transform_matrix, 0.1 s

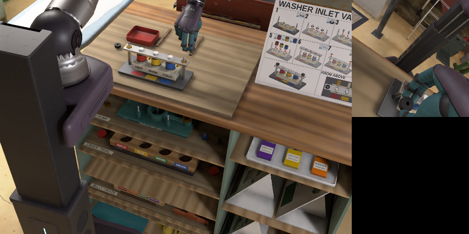R 532 -209 1017, 0 0 -100, -99 13 0, 16, tips 15 31 124, 24 63 125, 6 61 125, -10 43 56, -22 42 51. Base. Camera -692 -507 1856, 70 20 -68, 29 -96 3
matrix: -0.128 -0.992 0.004 0.532 -0.992 0.128 0.003 -0.209 -0.004 -0.004 -1.000 1.017; gripper: 0.016; thumb: 0.015 0.031 0.124; index: 0.024 0.063 0.125; middle: 0.006 0.061 0.125; ring: -0.010 0.043 0.056; little: -0.022 0.042 0.051
base: 0.000 0.000 0.000

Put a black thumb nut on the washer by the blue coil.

matrix: 0.236 -0.972 -0.002 0.519 -0.972 -0.236 -0.003 -0.206 0.003 0.003 -1.000 1.026; gripper: 0.002; thumb: 0.016 0.043 0.120; index: 0.022 0.055 0.123; middle: 0.006 0.056 0.123; ring: -0.010 0.044 0.055; little: -0.021 0.042 0.051
